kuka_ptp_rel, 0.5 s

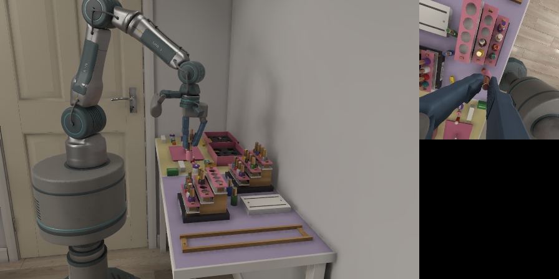R joints 51 10 115 -1 56 -118, 298 -338 982, -3 2 -100, -93 38 4, 13. Torso joints 100. Base. Camera -228 -1253 1305, 54 80 -28, 83 -55 3

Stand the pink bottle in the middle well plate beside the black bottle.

PTP_REL {A1 7.45, A2 9.98, A3 -12.45, A4 -0.27, A5 2.23, A6 -7.36}
GRIP(0.0)
